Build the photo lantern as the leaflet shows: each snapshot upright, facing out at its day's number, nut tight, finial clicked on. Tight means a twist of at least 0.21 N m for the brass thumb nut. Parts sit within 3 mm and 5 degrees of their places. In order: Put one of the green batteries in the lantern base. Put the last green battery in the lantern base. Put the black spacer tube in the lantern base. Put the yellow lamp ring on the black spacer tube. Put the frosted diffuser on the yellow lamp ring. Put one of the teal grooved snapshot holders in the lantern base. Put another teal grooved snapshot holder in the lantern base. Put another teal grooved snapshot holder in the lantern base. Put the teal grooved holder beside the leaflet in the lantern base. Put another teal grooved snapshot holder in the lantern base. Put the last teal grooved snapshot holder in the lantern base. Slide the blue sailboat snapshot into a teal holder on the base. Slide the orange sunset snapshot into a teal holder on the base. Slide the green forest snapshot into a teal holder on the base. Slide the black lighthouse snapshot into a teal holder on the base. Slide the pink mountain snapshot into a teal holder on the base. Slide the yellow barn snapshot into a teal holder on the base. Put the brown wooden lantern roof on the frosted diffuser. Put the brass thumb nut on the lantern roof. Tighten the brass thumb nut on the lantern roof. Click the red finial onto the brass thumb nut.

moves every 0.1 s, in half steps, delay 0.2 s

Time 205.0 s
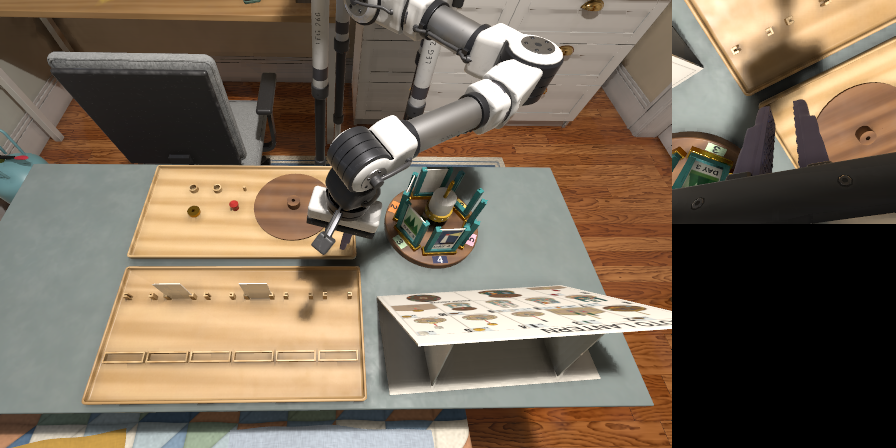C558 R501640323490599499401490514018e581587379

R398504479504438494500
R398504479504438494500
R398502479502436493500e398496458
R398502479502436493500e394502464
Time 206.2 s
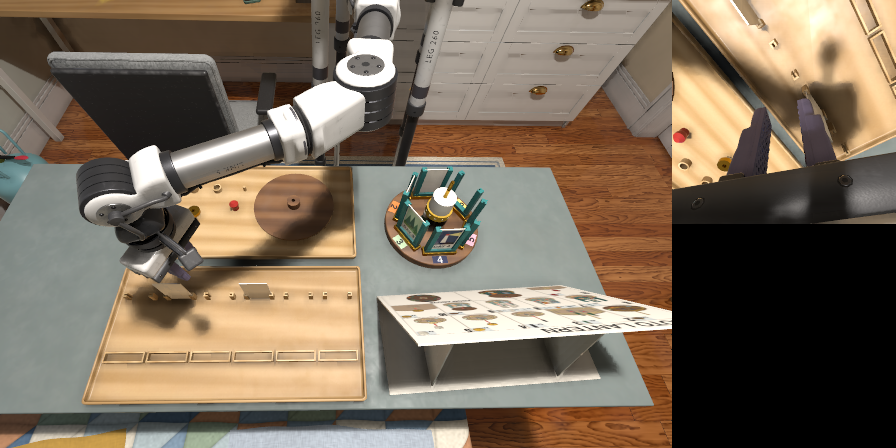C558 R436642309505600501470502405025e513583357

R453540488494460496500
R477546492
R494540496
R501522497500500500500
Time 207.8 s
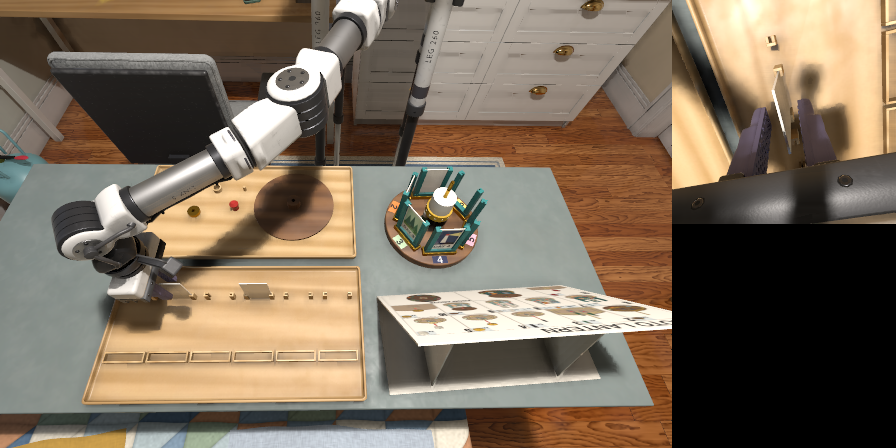C558 R422661307509600500502500400025e487593363

hold
hold
hold
hold
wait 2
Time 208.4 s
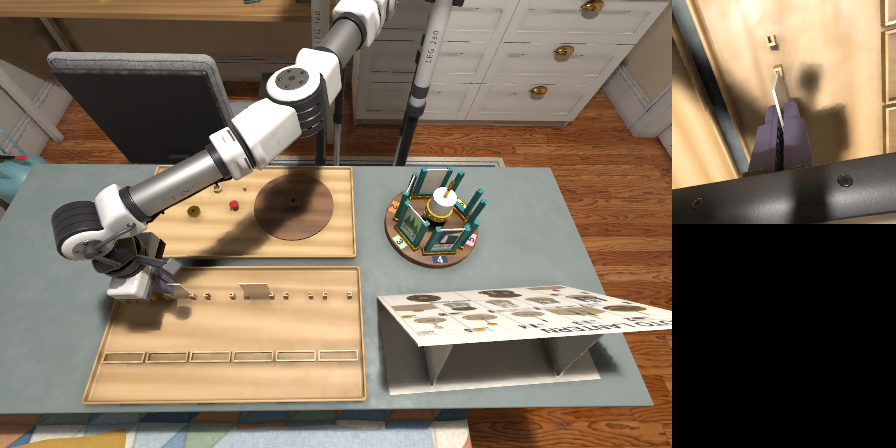C558 R422661307509600500502500400001e487593363

hold
R500488500
R500474500
R500458500
R500448500
R504432499500502500500
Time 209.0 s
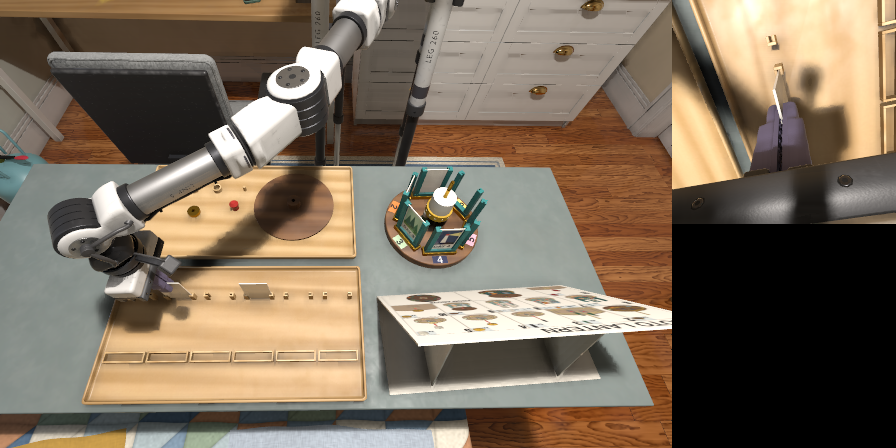C558 R422658307509600500502500400001e487591363

R513418499500508500500
R537410501500522500500
R565412503501534502500
R599434501501542502500
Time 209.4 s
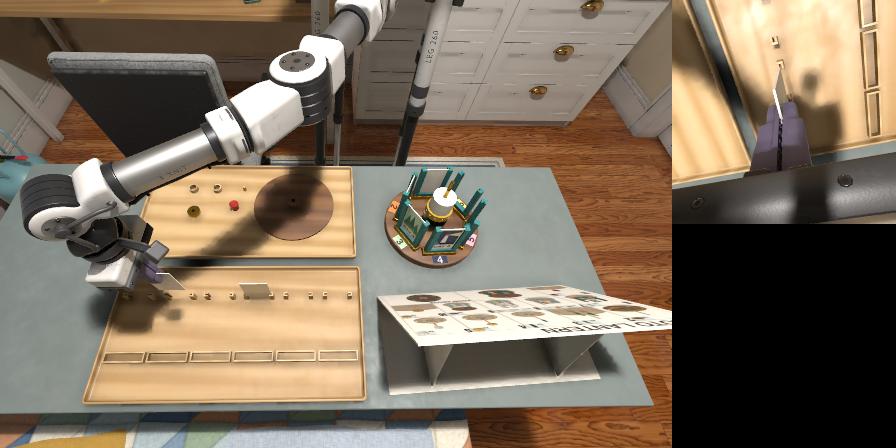C558 R423644307509600500499500400001e490584362

R621462503502544499500
R630480504502544499500
R630488504502544499500
R631490506502544499500
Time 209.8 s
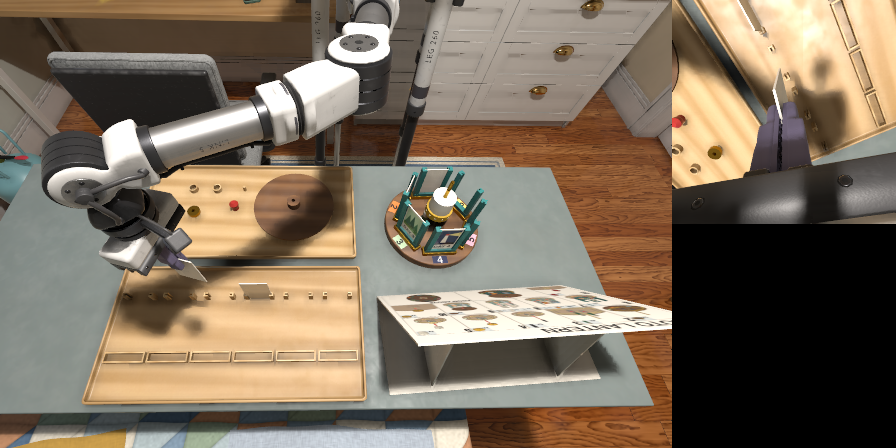C558 R442630307508600497471499404001e514575357

R631490506502544499500e626500522
R631490507502544499500
R630490510503544501500
R628488515503544501500
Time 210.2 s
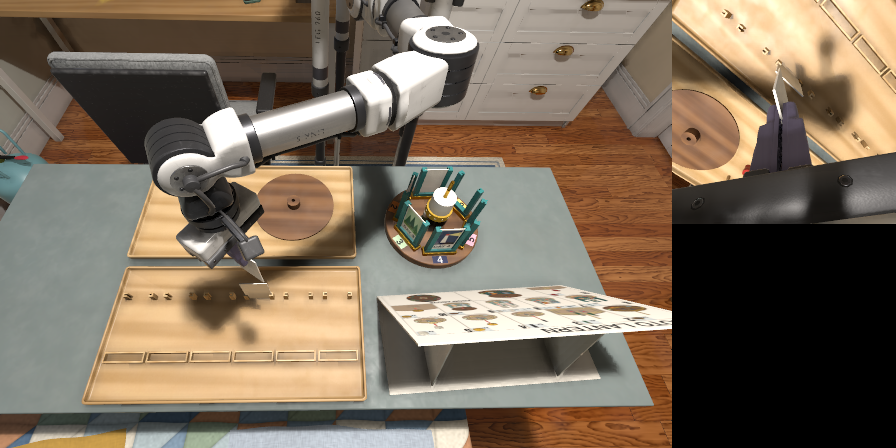C558 R469627308507600494442500418001e542573360

R628488522500544500500
R626490527500544500500
R625490531502544499500
R623488536502544499500
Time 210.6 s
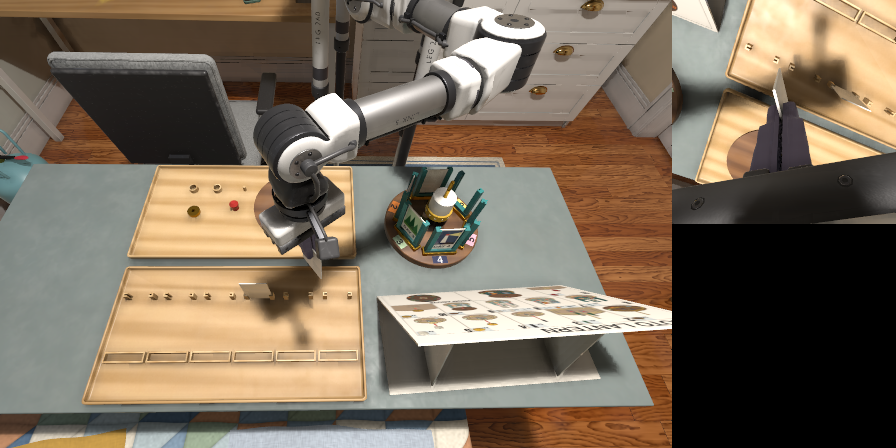C558 R497625312505600493419500441001e566573370

R623488541502544499500
R620488546500542500500e583516588
R618490551500542500500
R617490554502544499500
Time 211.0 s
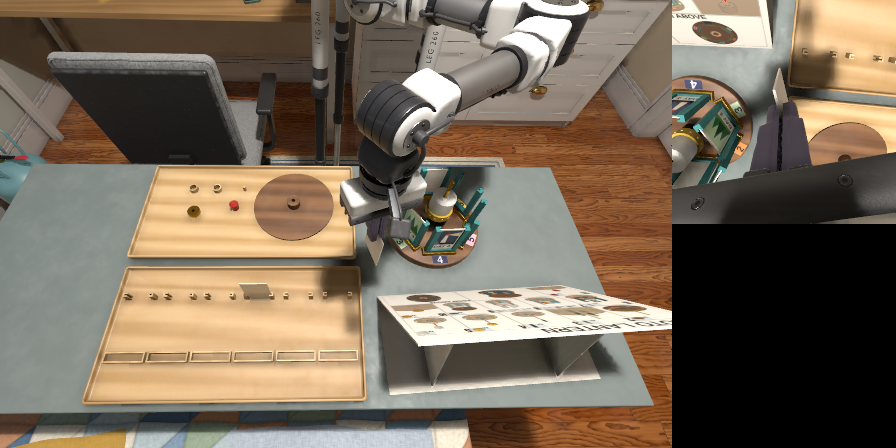C558 R523623319503600492405500470001e587573387

R615488554502544499500
R614488557500544500500
R611488556500544500500
R605490552502540499500
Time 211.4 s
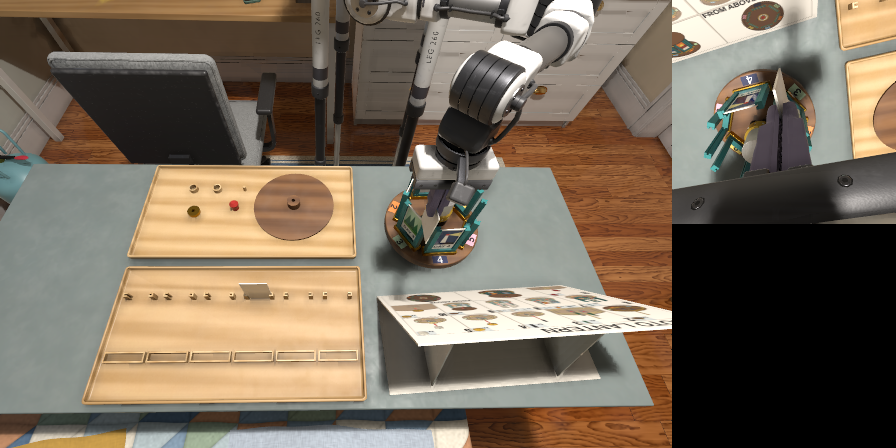C558 R548620330500600491400500501001e601577407

R595492547502536499500
R580502542500532500500
R564514533500526500500
R539530519500518500500
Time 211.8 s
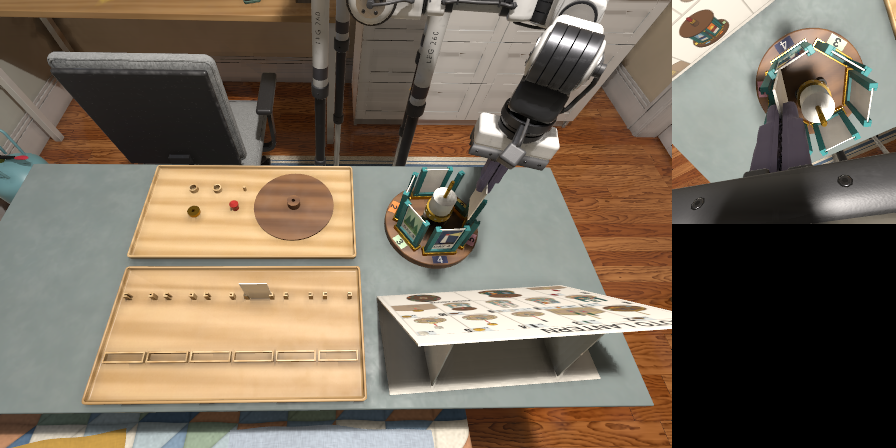C558 R570618342498600492405500531001e609580427

R518538508502510499500
R505528502
R502512499499502498500
hold
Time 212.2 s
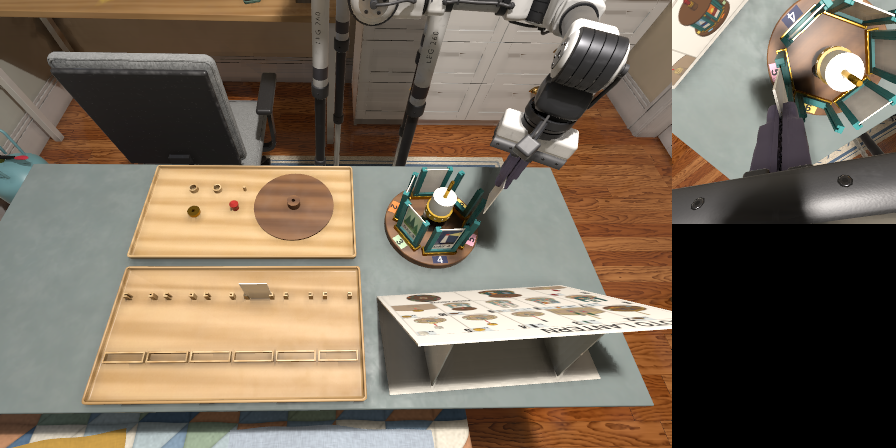C558 R580623346496600492410500544001e610585435

R500500500500500500500
hold
hold
R498508501
R499516503
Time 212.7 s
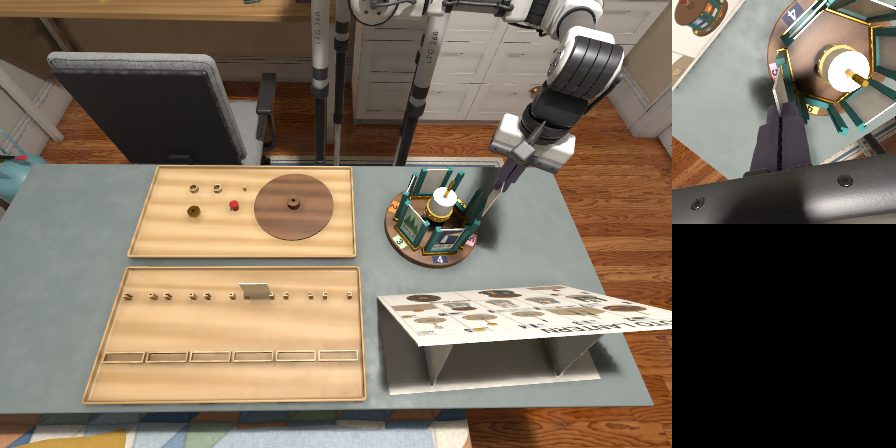C558 R580625346497600492411501545001e610585435

R499520503
R500516500
R500512500
R500508500
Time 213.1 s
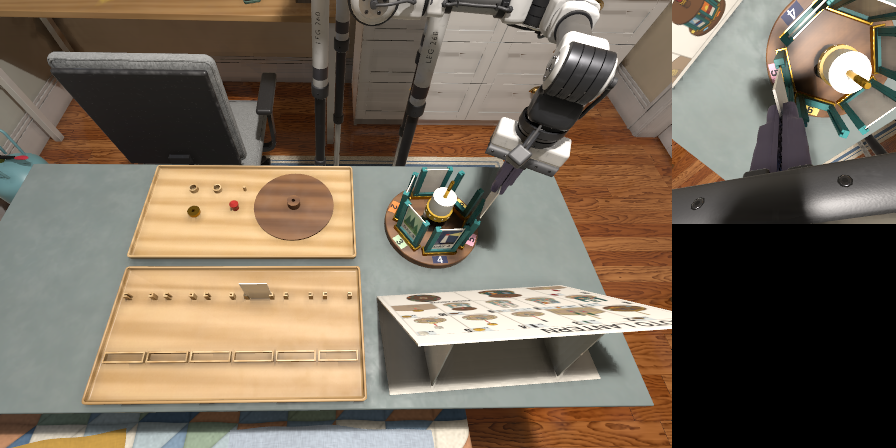C558 R580627347497600492411501545001e610587436

R500508500
R500510500
hold
hold
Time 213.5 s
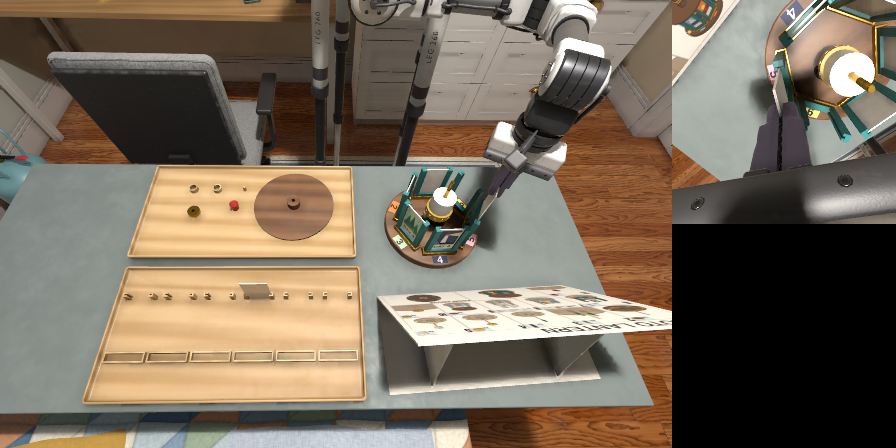C558 R580630347497600492411501545001e610588436

hold
R500520500
R500540500
R500552500
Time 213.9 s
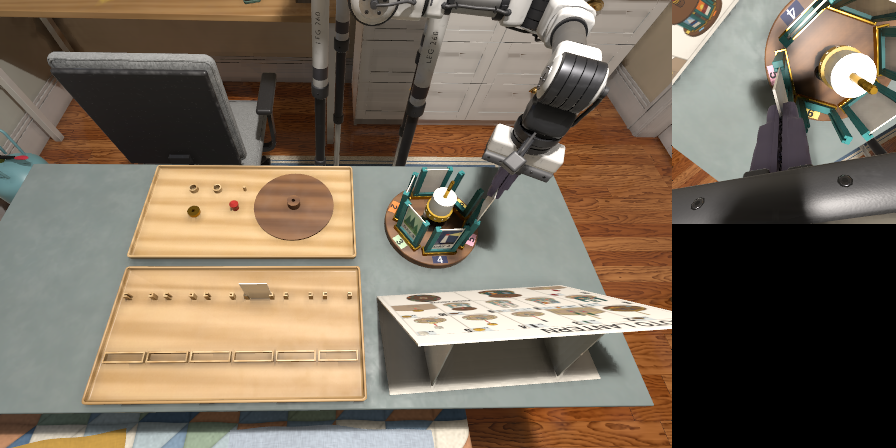C558 R580631347497600492410501545001e611588436

R500554500e499532503
R500554500e498538507
R500554500e498534505
R500544500
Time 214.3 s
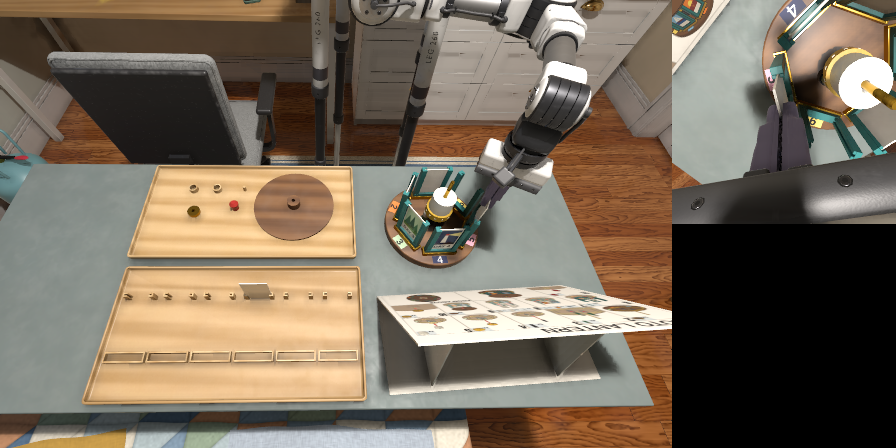C558 R580640347497600492410501545001e610593437

R500536500
R500524500
R500516500
R500506500
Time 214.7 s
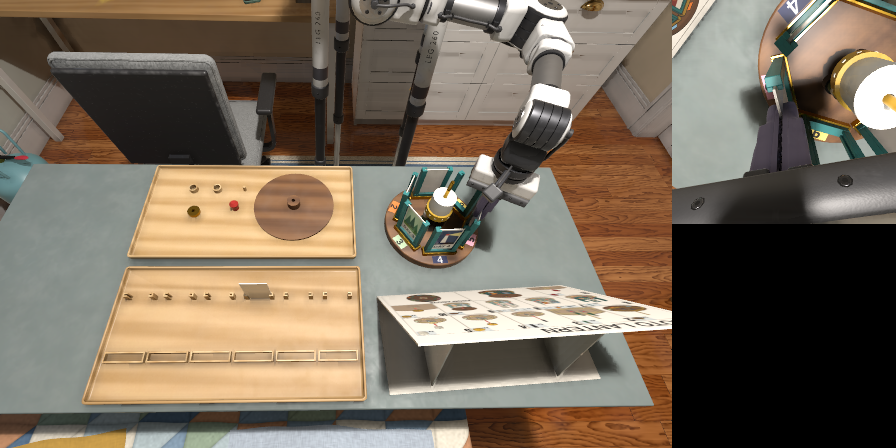C558 R580650347497600492411500545001e610599437

hold
hold
R500504500500500500514
R500504500500500500513
hold
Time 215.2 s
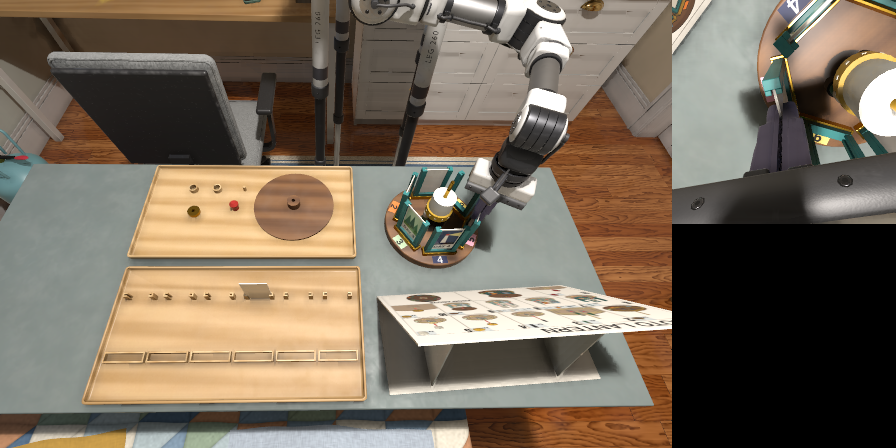C558 R580652347497600492410501545001e610600438

hold
hold
hold
R500492500
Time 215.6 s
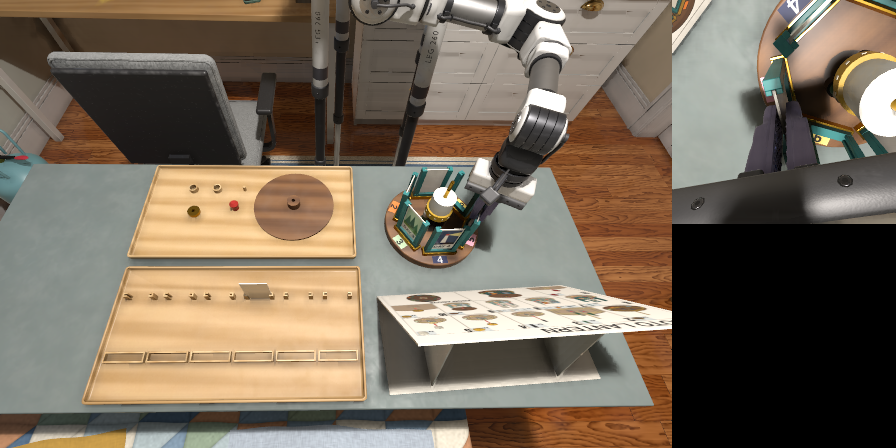C558 R580652347496600492410501545013e610600438

R500484500
R500472500
R498462501
R495448498500504500500
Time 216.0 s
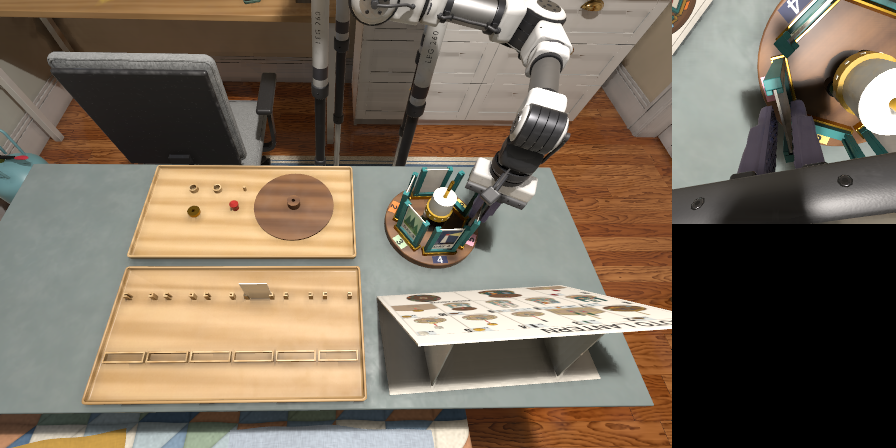C558 R580651347497600492410501545014e610599438

R488434496501508502500
R463436488501516502500
R427454477501522502500
R399478466501528504503
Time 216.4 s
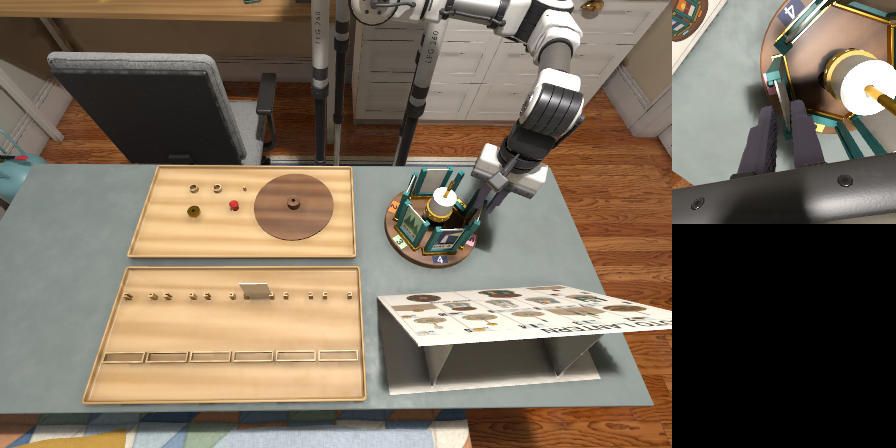C558 R579640346496600492412500547014e610594436

R386496460501530504500
R382506460500530504504
R382512460500530504500e468514412
R382512462500530504500
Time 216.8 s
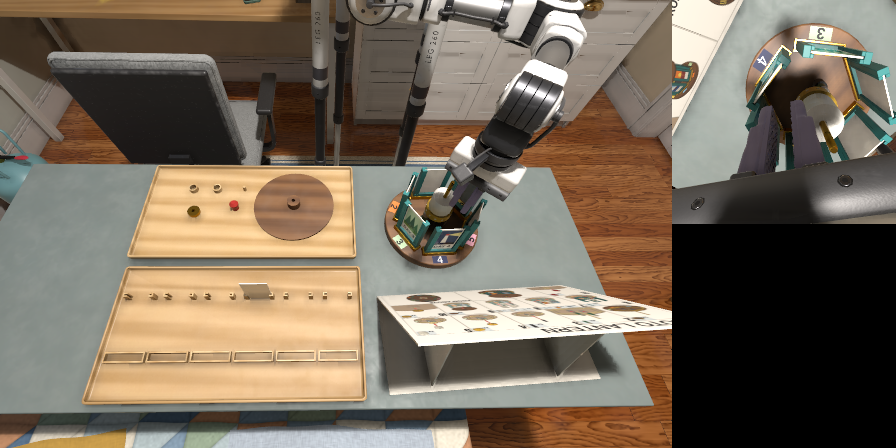C558 R560634340493600494422498563014e608590422

R382510460498530505500
R382510460498530505503
R382512462498528505500
R382512462498528505500
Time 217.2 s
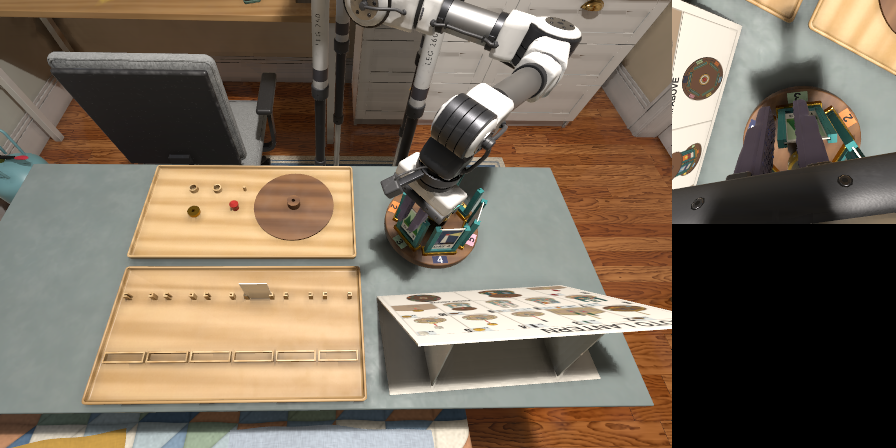C558 R534636331489599495438497579018e599592402

R382510460496530506500
R382510460496530506500
R382510462496530506500
R382510462496528506503
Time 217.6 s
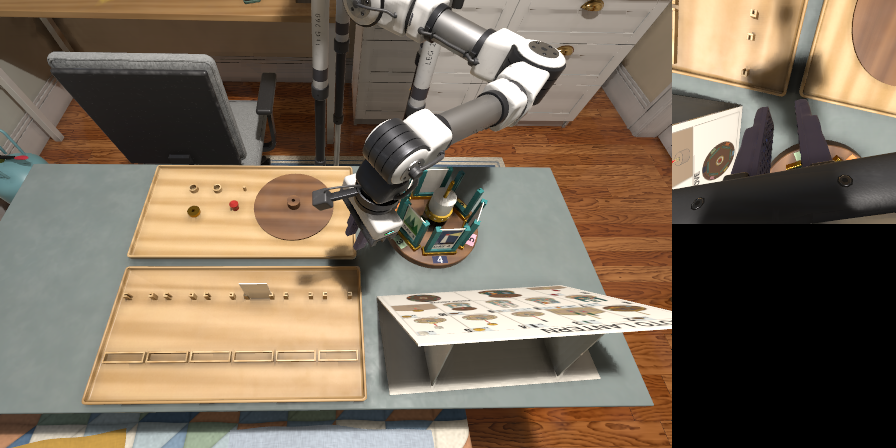C558 R509639323484599497457496590021e586593384

R384510461496528506500
R391510462496528506504
R399510466494526507500
R416518472495522504505
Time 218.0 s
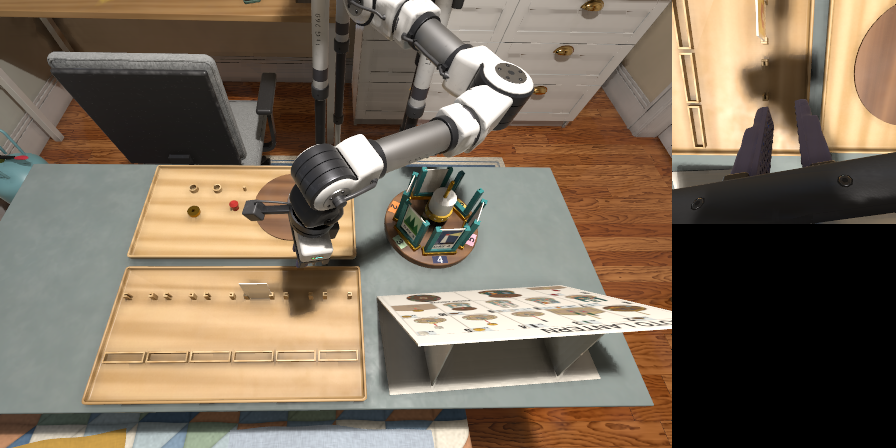C558 R484641315480598499477497597021e568593370

R438534479495518504500
R463546486497512503500
R484546493
R497536499
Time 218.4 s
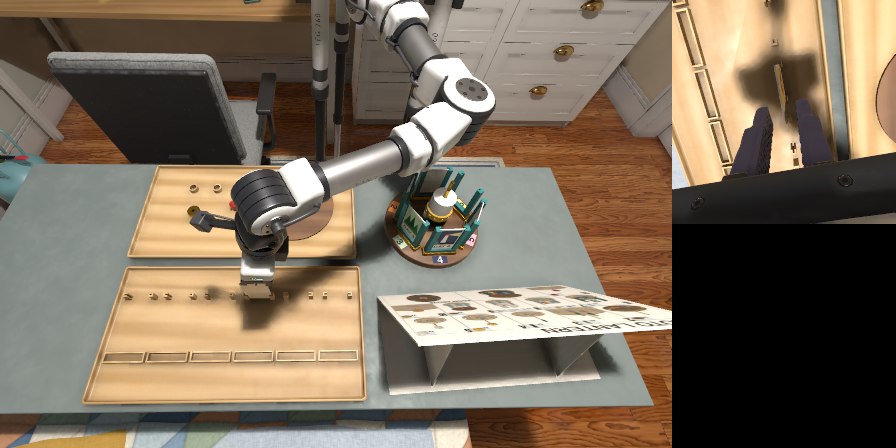C558 R466645309477597500494499600026e552595362

R502518499
R502504499498500501500
hold
hold
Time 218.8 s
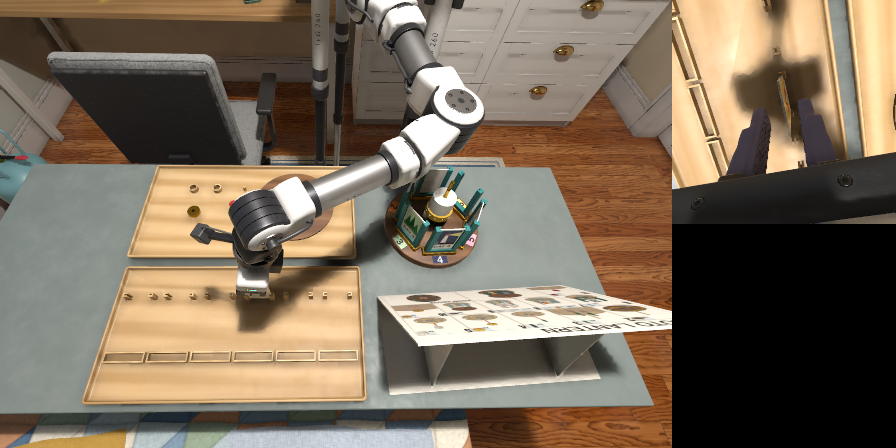C558 R464652308476597500497499600026e551599362

hold
R500520500500502500500e496516501
R498538501e498528505
R498544501
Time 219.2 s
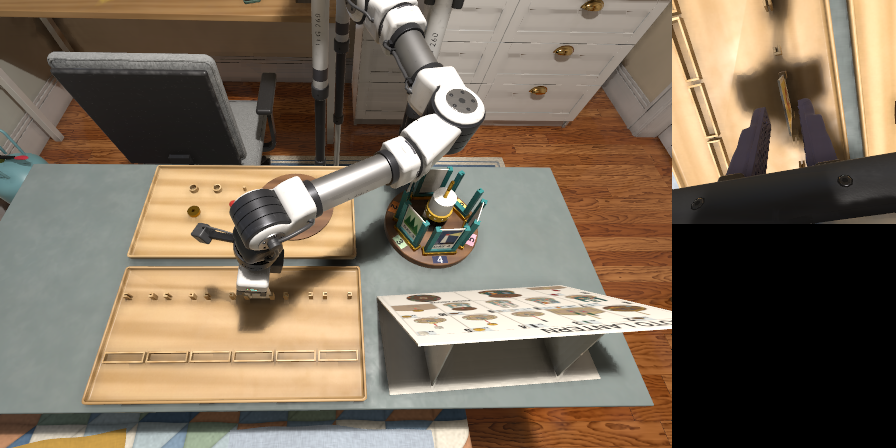C558 R464652308476597499497500600026e551599362

R500536500
R500518500
R500506500
hold
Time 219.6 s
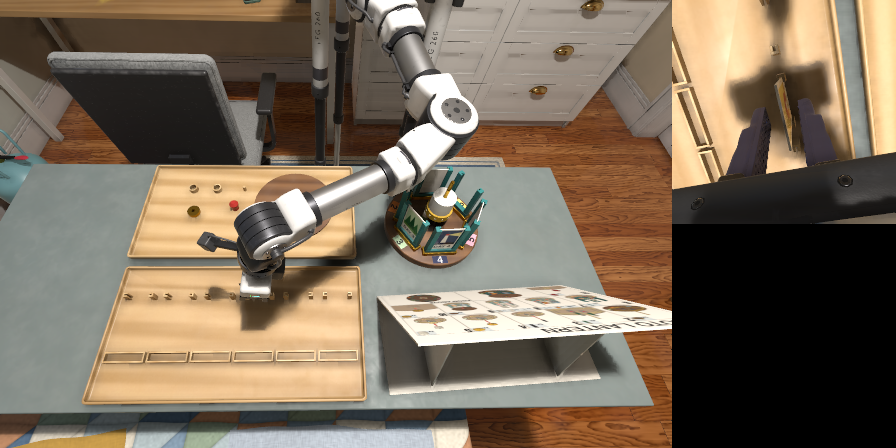C558 R464660308476597499498500600026e550604363

R500500500500500500474
hold
hold
hold
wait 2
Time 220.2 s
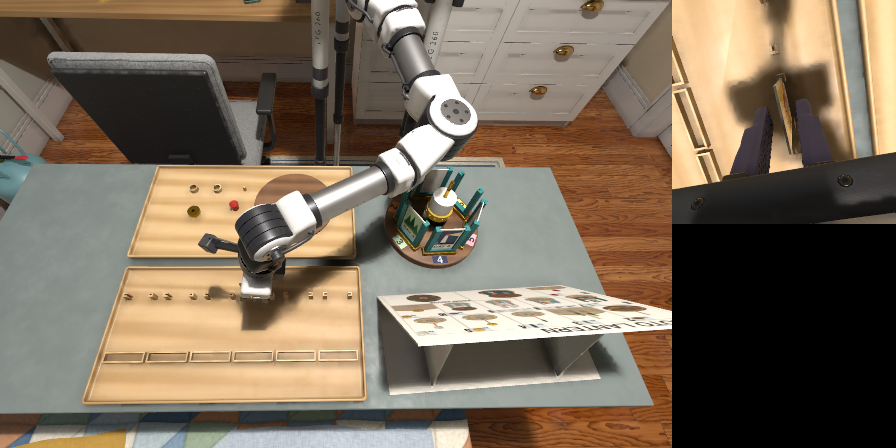C558 R464661308476597499498500600015e550604363

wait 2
R500488500
R500474500
R500460500
R503448501500502500500
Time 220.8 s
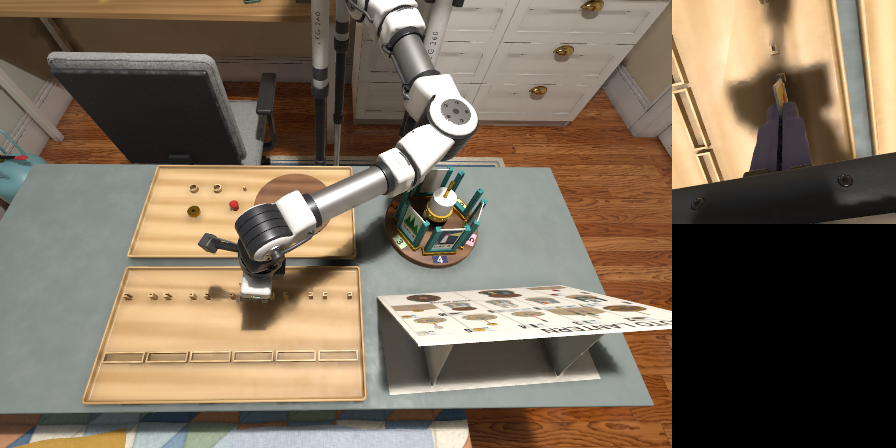C558 R464660308476597499498500600001e550604363

R506432504500506500500
R516424509500510500500
R545424523502516499500
R576430537502522499500
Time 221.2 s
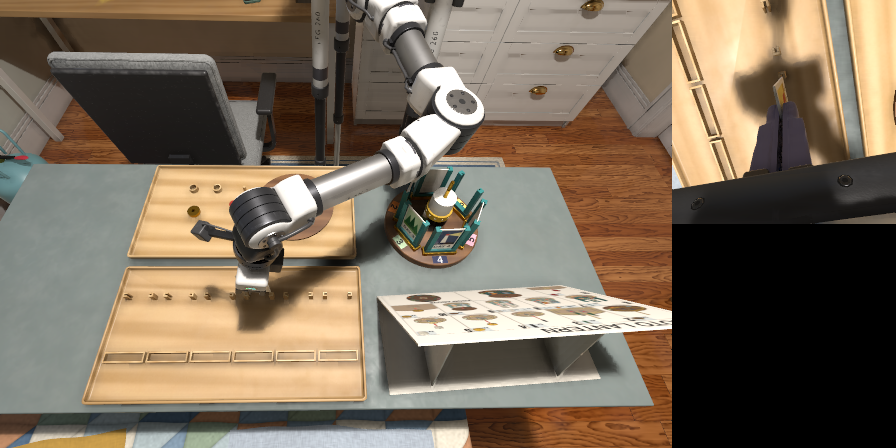C558 R464649308476597499499500600001e551599362

R598444548501526502500
R606458554501526502500
R609466557502526499500
R612468558502528499500
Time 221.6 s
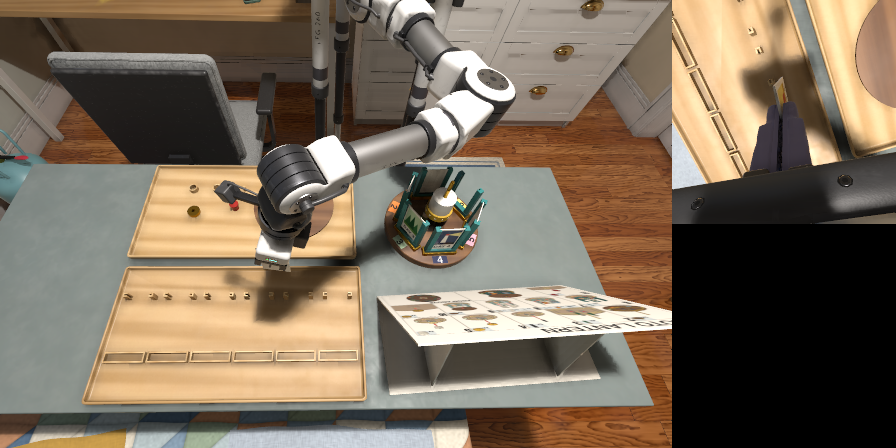C558 R478635315476597503514500599001e564592367

R612466558502528499500
R611466556502526499500
R611466556502526499500e571478573
R611466556502526499500
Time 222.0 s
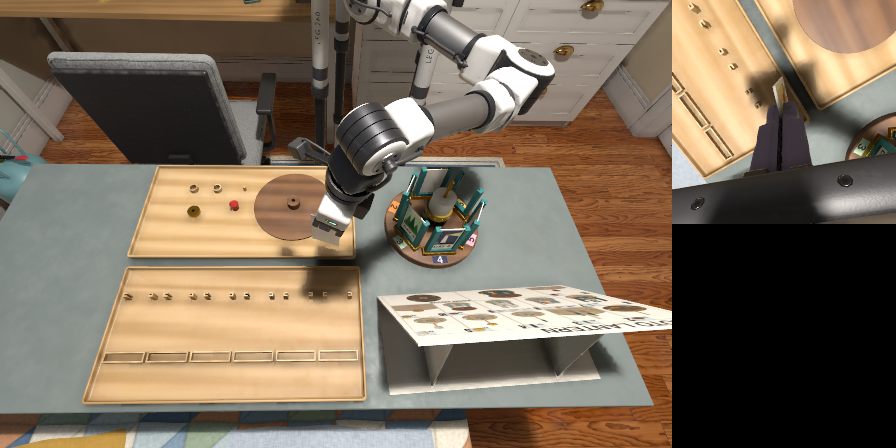C558 R502627327477597508533500594001e582591380

R611464556502526499500e563446587
R611466556502526499500e558428596
R614466557502526499500e549426601
R612466558502526499500e536426600
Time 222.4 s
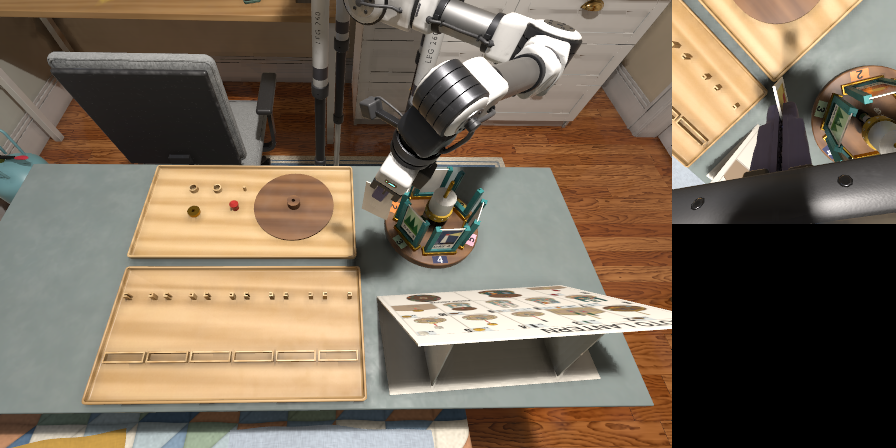C558 R525620339479597512550500587001e596585397

R611464556502526499500e529430603
R611464554502526499500e518436598
R611468554502526499500e512448592
R608476553502526499500e510472582
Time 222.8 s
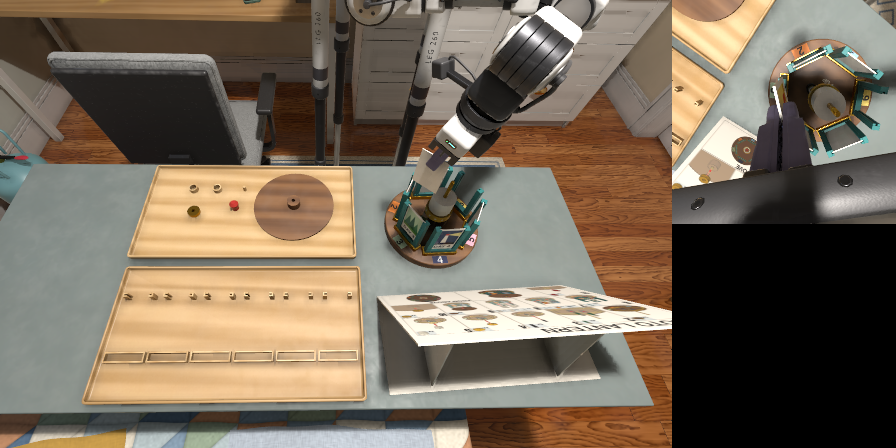C558 R549613351483597516565499576001e605570419

R596502549500524500500e506482573
R579532538500520500500e507498557
R552556525502516499500e508518533
R527566513502512499500e509532514
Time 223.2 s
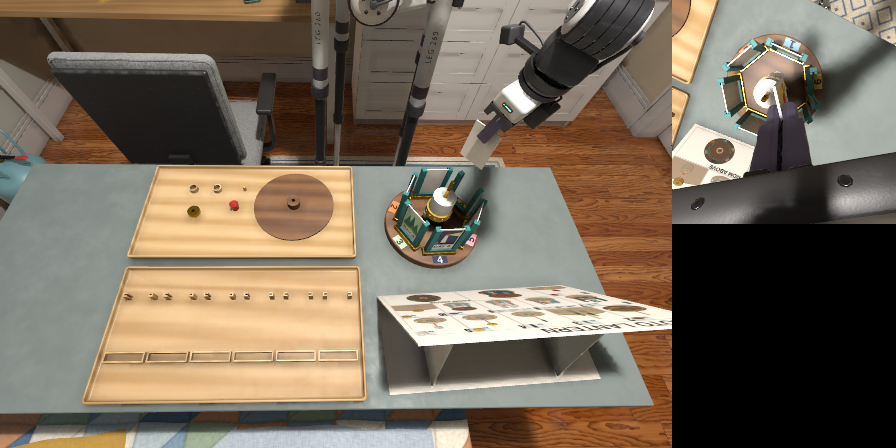C558 R571608362486597519578499562001e607562437

R510562505e508530503
R503550501
R500528500
R499510498
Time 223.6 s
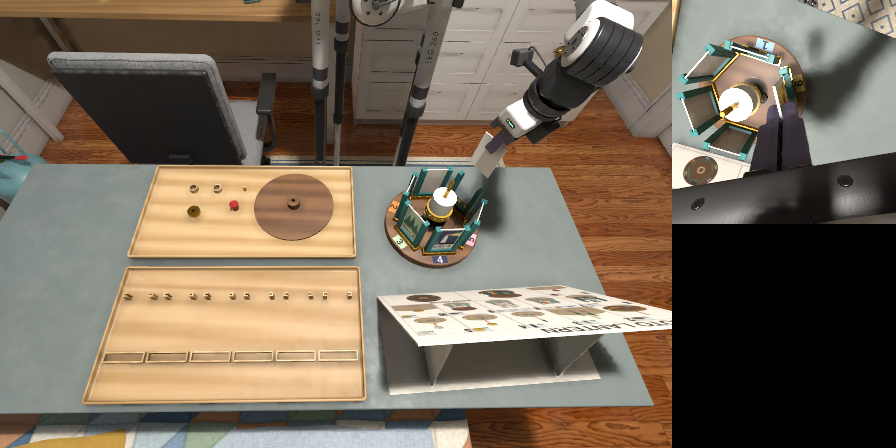C558 R578621366488597521583499555001e609567442

R500502500
hold
hold
hold
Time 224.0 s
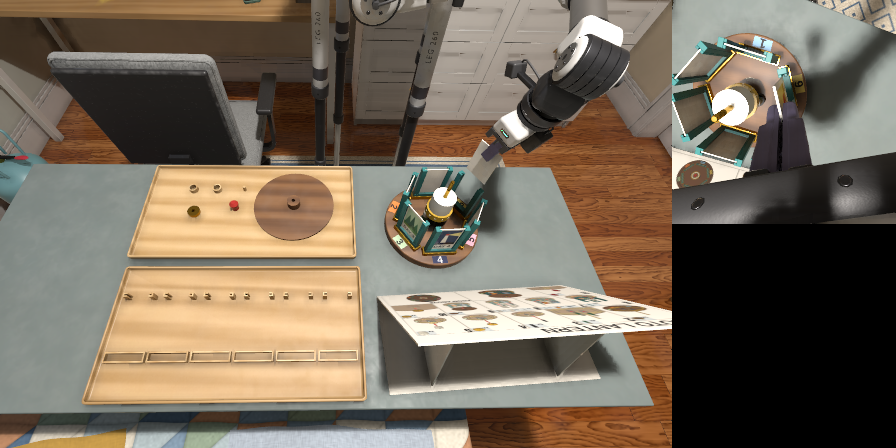C558 R578625366488597521583499555001e609569441

R501512502498500501500
R499524503496500501500
R499520503
R498508501
R500502500
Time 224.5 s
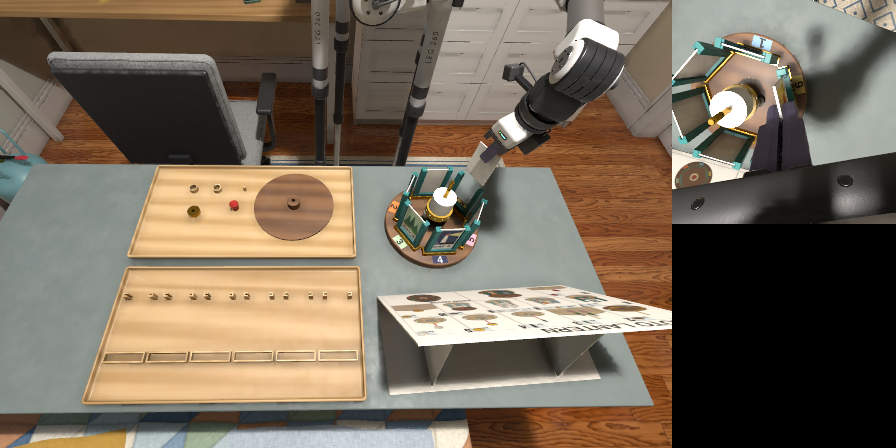C558 R578627366488597520583500555001e609571442

hold
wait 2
R500502500
R500504500
R500506500
